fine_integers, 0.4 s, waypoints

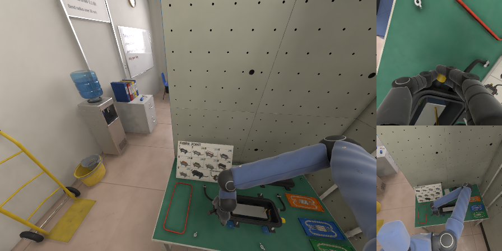R 481 -117 81, 21 1 -98, 90 39 20, 3, tips 0 -14 175, 15 1 174, -15 23 179. Base. Camera 143 12 924, 81 12 -57, 14 -99 0
48076,-11737,8072,16296,24736,1813,339,0,-1406,17501,1517,92,17411,-1517,2276,17905,0,0,0

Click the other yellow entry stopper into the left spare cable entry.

48359,-11463,7932,16294,24670,1671,0,0,3,16837,1517,-354,17195,-1517,284,17231,6,-64,-21
